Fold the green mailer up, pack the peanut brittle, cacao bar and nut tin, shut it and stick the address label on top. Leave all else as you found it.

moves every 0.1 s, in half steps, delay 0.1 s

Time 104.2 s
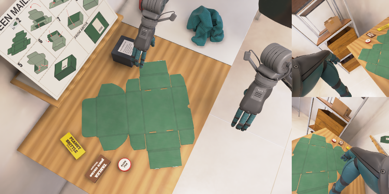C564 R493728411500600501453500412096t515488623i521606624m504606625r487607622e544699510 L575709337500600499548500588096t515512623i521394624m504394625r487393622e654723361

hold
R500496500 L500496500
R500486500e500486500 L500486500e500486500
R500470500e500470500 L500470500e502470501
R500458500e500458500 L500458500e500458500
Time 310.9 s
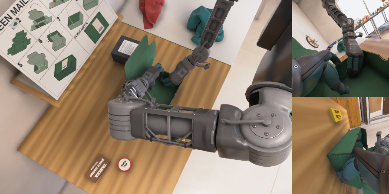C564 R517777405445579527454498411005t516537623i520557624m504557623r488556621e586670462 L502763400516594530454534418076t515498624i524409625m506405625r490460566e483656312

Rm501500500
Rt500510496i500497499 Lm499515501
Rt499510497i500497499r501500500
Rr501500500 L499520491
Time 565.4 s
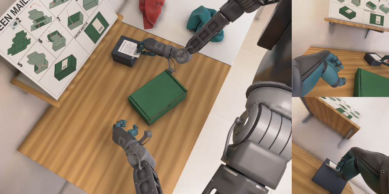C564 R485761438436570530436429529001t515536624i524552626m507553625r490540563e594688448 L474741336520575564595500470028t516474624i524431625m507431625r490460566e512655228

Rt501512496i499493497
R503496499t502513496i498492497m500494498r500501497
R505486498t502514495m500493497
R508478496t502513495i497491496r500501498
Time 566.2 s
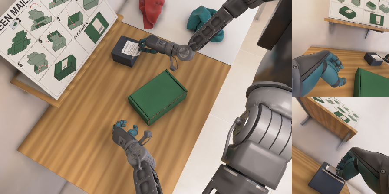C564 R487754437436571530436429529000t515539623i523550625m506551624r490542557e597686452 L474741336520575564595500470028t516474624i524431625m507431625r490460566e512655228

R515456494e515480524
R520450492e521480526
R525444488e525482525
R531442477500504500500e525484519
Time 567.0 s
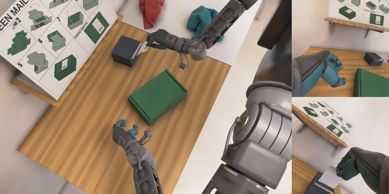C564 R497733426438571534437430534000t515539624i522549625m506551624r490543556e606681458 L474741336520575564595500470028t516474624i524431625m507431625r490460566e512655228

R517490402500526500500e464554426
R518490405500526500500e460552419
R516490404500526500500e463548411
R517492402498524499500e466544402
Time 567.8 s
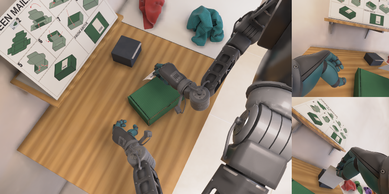C564 R504729385456573552453432556000t515539624i522549625m506551624r490543556e594701420 L474741336520575563595500470028t516474624i524431625m507431625r490460566e512655228

R504498482
hold
R499500502500500500500
R499504502
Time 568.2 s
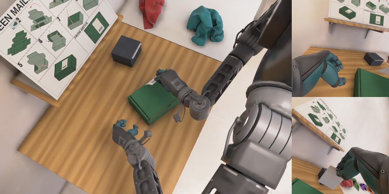C564 R505728380458573554456431558000t515539624i522549625m506551624r490543556e596704408 L474741336520575564595500470028t516474624i524431625m507431625r490460566e512655228

R506516515500498500500
R512530527500496500500i499492496r500500499
R511536525500496500500
R507534517
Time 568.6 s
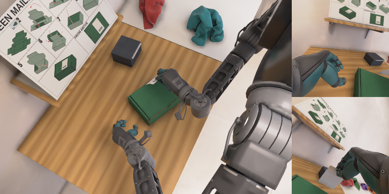C564 R507733384457573554455431557000t515539624i523549625m506551624r490543556e598704411 L474741336520575564595500470028t516474624i524431625m507431625r490460566e512655228

R502528507i498493497
R502524501
R504518495
R508514488502498501500
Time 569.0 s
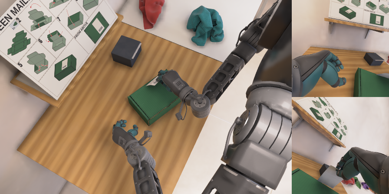C564 R507738385457573554455431557000t515539624i524549625m506551624r490543555e600704412 L474741336520575564595500470028t516474624i524431625m507431625r490460566e512655228

R512516483
R515518482
R510510489
R504504495
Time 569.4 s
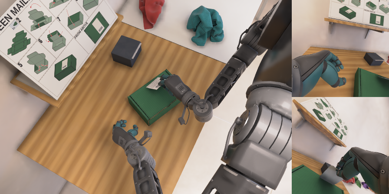C564 R510742382456572554454431556000t515539624i524549625m506551624r490543555e600705409 L474741336520575563595500470028t516474624i524431625m507431625r490460566e512655228

hold
hold
R507510492498504499500
R514522484498506499500
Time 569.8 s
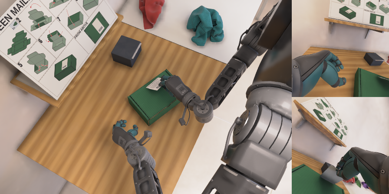C564 R510742381457572554455431556000t515540624i524549625m506551624r490543555e601705409 L474741336520575564595500470028t516474624i524431625m507431625r490460566e512655228

R516530478497504497500
R513532479497502497500
R512536483497500497500e499502485
R511536485495500496500e498502489
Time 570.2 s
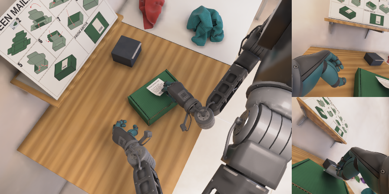C564 R514749377460574554455433559000t515540624i524549625m506551624r490543555e601705403 L474741336520575564595500470028t516474624i524431625m507431625r490460566e512655228

R510534491e500500487
R507532492495500496500
R504524495494500494500
R501516498490500492500
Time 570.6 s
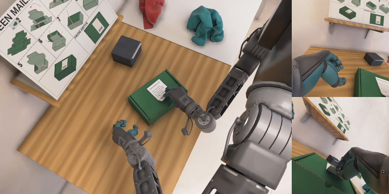C564 R515756375461577551453436561000t515539624i524550625m506551624r490543555e601705401 L474741336520575563595500470028t516474624i524431625m507431625r490460566e512655228

R500508500483500488500
R499504502477500481500
R499502504474500478500
R498502506474498478500
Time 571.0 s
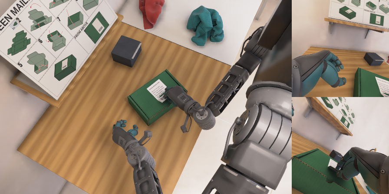C564 R516758374470586540448450569000t515539624i524550625m506551624r490543555e603706402 L474741336520575564595500470028t516474624i524431625m507431625r490460566e512655228

R498504506474498478500
R499506504475500479500
R500506500484500486500
R503508499494500494500
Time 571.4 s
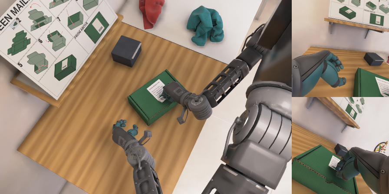C564 R515757375482595523442470576000t515537624i524549625m506551624r490543555e605706405 L474741336520575564595500470028t516474624i524431625m507431625r490460566e512655228

hold
hold
R506506496491500490500t501509498i499497499m500496499
R507506492481500483500t501500500i500499500m500499500
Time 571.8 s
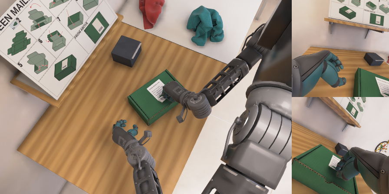C564 R515757375483596522442472577000t515537624i524550625m506552624r490543555e605706405 L474741336520575564595500470028t516474624i524431625m507431625r490460566e512655228

R509508492477500480500t500498500i500502500m500502500e502500507
R506510494477498481500t500497499i500505500m500504500
R505508498477500481500t499494499i500515500m500512501r500499503
R506508496477500480500t500490498i501518500m500517501r500498506
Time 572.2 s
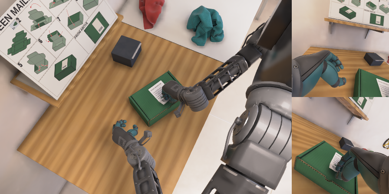C564 R516758373494599508440490579006t515531625i524551625m506553624r490543555e606706406 L474741336520575564595500470028t516474624i524431625m507431625r490460566e512655228

R504506495479500482500t499490499i501517499m499518501r500497507
R501504498482500485500t500491499i499508500m500508501r500498506
R503504499i499501500m500500501r500499505
R504504495497500497500i499498501r500500503
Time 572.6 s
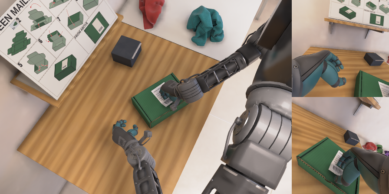C564 R518760372507599491440511579034t515522624i524570625m506571625r490540563e606706405 L474741336520575564595500470028t516474624i524431625m507431625r490460566e512655228

R504504495497500497500t501510499i499498500m500497499
R503506497t502525495i499493498m500493497r500501498
Rt503536489i498488496m499488494r500500497
hold
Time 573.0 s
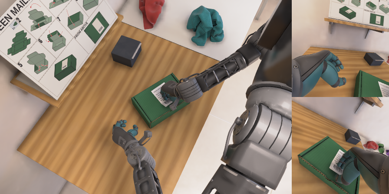C564 R518760371508599490440513579022t515529623i523566624m506566624r490540564e606706405 L474741336520575563595500470028t516474624i524431625m507431625r490460566e512655228

Rt503521493i499492498m500492498r500500497
Rt502509498i500496499m500497500r500500497
R502512501499500497500t502504500i500497500
R505512498t501496502i501502501m500502501r500500501
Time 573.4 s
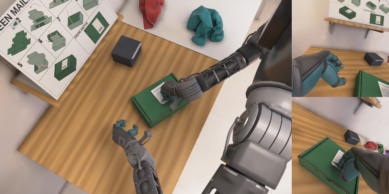C564 R518759371508599490440513579004t515543619i522562623m506563622r490540561e606706405 L474741336520575564595500470028t516474624i524431625m507431625r490460566e512655228

R508508496t500484504i501510502m500510503r500500504
R508506494497500497500t500475504i501515502m501515503r500500506
R506502494t499475503i501515501m501514502
R504498495497500497500t499478502i501513501
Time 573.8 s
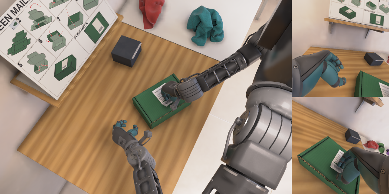C564 R519759370509599489440515579028t516528623i523569625m506572624r490540565e607706405 L474741336520575564595500470028t516474624i524431625m507431625r490460566e512655228

R504500493495500496500t499482501i501511501m500506501
R504500493495500496500i501510501m500505501
R503502497497500497500t500500499i501508501
Rt500506500
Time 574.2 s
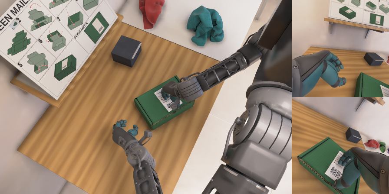C564 R520759369511598486440518578056t515508625i524578625m506580625r490540566e607706404 L474741336520575564595500470028t516474624i524431625m507431625r490460566e512655228

hold
Rt500504500m500499500
R500504500
Ri501505500m500498501
Rm500498500
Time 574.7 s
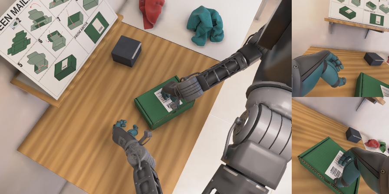C564 R520758369511598486441518578050t515515624i524579626m506580626r490540566e607706404 L474741336520575564595500470028t516474624i524431625m507431625r490460566e512655228

hold
R500494500i500503500
R503482499
R513480487i500498500
R524486474501500503500i500496500
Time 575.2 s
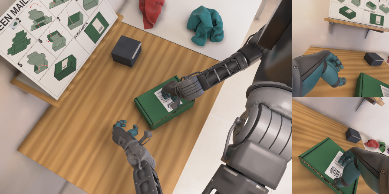C564 R520756368511598486441518578050t515515624i524583626m506579625r490540566e607706404 L474741336520575564595500470028t516474624i524431625m507431625r490460566e512655228

R529496464503500503500e511500491
R529504464503500503500
R519512477i500499500
R510518489
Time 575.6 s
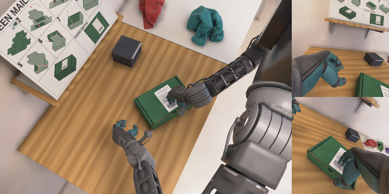C564 R525755362510599487440516579049t515515624i524579626m506579625r490540566e610706402 L474741336520575564595500470028t516474624i524431625m507431625r490460566e512655228

R503520499
R500520500
R500512500
R500504500
